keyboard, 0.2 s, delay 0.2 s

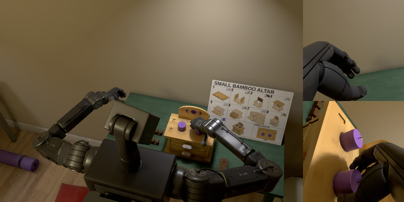R 171 1161 943, 19 92 36, -74 -11 66, 46, tips 12 10 104, 17 67 105, 3 69 105, -11 65 102, -23 66 92. L -211 1078 1113, 60 78 14, -9 25 -96, 22, tips 13 -22 105, 18 -56 106, 4 -56 106, -11 -57 102, -23 -59 92. Base. Camera 1342, -4 70 71, 100 6 0

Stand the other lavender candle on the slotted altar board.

R> a2 r10 s3 z13 little 0 2 0
